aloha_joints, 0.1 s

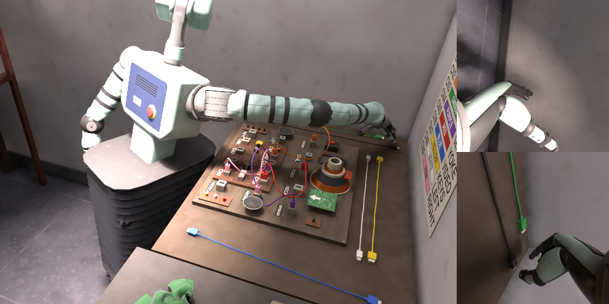R joints 85 68 -85 48 -109 25 148, 744 -546 843, 33 -62 -71, 89 46 0, 15, tips 13 20 105, 13 59 105, 5 36 62. L joints -29 14 -37 52 20 102 99, 52 303 536, 94 1 34, -27 -61 74, 81, tips 13 10 103, 18 -89 104, 3 -90 105. Torso joints 145. Base. Camera -593 -1050 1613, 56 61 -56, 76 -65 4
[-0.512, 0.247, -0.645, 0.911, 0.347, 1.788, 1.736, 1.00, 0.013, 0.010, 0.103, 0.018, -0.089, 0.104, 0.003, -0.090, 0.105, 1.480, 1.184, -1.486, 0.836, -1.900, 0.438, 2.581, 0.18, 0.013, 0.020, 0.105, 0.013, 0.059, 0.105, 0.005, 0.036, 0.062, 0.145, 0.000, 0.000, 0.000]

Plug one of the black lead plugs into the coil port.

[-0.512, 0.247, -0.645, 0.911, 0.347, 1.789, 1.735, 1.00, 0.013, 0.010, 0.103, 0.018, -0.089, 0.104, 0.003, -0.089, 0.105, 1.443, 1.141, -1.488, 0.795, -1.965, 0.403, 2.669, 0.19, 0.013, 0.020, 0.105, 0.013, 0.059, 0.105, 0.005, 0.036, 0.062, 0.144, 0.000, 0.000, 0.000]
